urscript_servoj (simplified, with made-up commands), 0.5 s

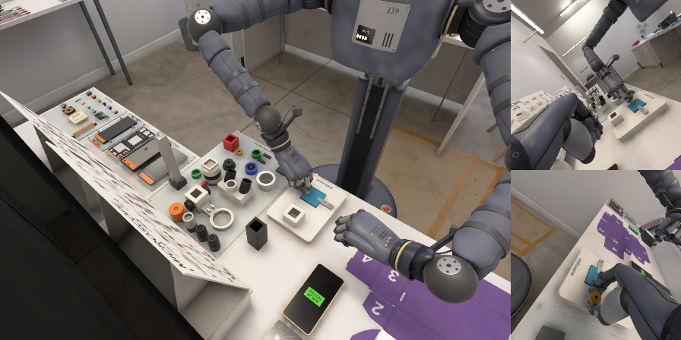R joints 82 34 -118 106 79 -24 -7, 434 -33 39, -1 0 -100, 16 99 0, 16, tips 10 30 124, 24 60 125, 5 63 125, -10 43 56, -22 42 51. L joints 60 36 -62 55 133 -85 -95, 571 166 147, -11 -49 -87, 18 85 -50, 0, tips 21 -44 80, 18 -47 124, 6 -44 74, -10 -40 66, -22 -39 60. Torso joints 741. Base. Camera 942 232 754, -50 -42 -75, -59 80 -5
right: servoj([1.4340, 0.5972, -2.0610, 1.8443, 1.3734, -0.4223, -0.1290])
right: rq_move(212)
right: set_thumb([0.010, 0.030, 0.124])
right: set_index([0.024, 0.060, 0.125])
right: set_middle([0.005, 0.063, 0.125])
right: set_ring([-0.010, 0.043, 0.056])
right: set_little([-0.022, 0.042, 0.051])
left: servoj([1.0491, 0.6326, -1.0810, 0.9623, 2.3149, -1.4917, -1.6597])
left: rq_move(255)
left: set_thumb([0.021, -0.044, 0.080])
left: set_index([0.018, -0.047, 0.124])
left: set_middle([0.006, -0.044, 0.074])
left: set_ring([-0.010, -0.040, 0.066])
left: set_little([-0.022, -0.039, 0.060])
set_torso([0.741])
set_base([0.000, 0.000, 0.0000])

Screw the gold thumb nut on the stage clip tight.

right: servoj([1.4354, 0.5975, -2.0568, 1.8444, 1.3521, -0.4241, -0.1130])
right: rq_move(176)
right: set_thumb([0.014, 0.024, 0.124])
right: set_index([0.024, 0.069, 0.126])
right: set_middle([0.005, 0.069, 0.124])
right: set_ring([-0.010, 0.042, 0.060])
right: set_little([-0.022, 0.040, 0.054])
left: set_thumb([0.022, -0.045, 0.081])
left: set_index([0.017, -0.048, 0.125])
left: set_middle([0.006, -0.043, 0.074])
set_base([0.000, 0.000, 0.0001])
